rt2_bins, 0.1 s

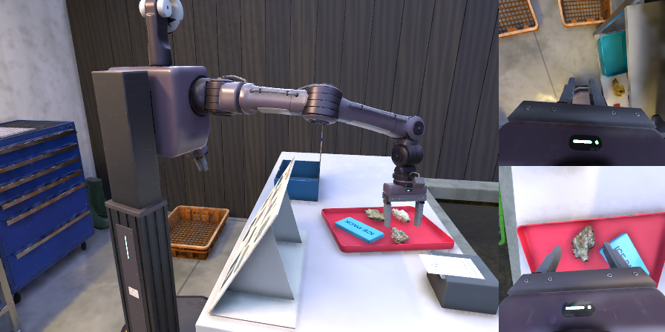R 251 -745 865, -12 -8 -99, -54 84 0, 81. L 459 187 830, 26 -17 -95, 0 -98 17, 26. Base. Camera -732 -801 1342, 81 49 -31, 51 -86 -2

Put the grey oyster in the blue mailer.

0 127 128 121 128 127 134 66 128 128 128 128 128 128 194 128 128 128
